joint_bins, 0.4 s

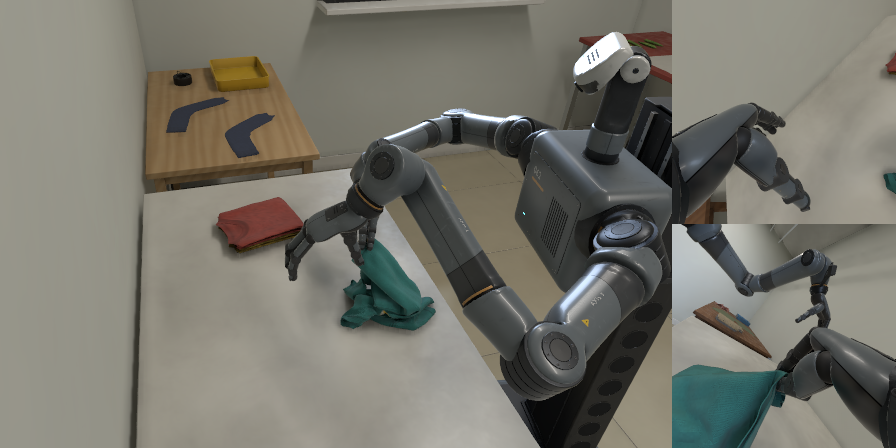R joints 23 71 -25 121 139 -38 -65, 487 -80 941, 14 66 -74, 15 72 67, 0, tips 15 37 124, 24 51 125, 6 50 124, -13 48 121. L joints 64 55 -37 115 57 -98 59, 598 136 1073, 0 0 -100, -100 0 0, 96, tips 17 13 122, 29 -106 123, 6 -107 125, -18 -107 121. Torso joints 574. Base. Camera 657 858 1671, -8 -81 -58, -100 9 2

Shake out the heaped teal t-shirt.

133 140 143 136 135 136 147 0 128 128 128 128 128 128 128 128 128 128 128 128 128 128 128 128 128 128 128 255 128 128 128 128 128 128 128 128 128 128 128 128 128 128 128 128
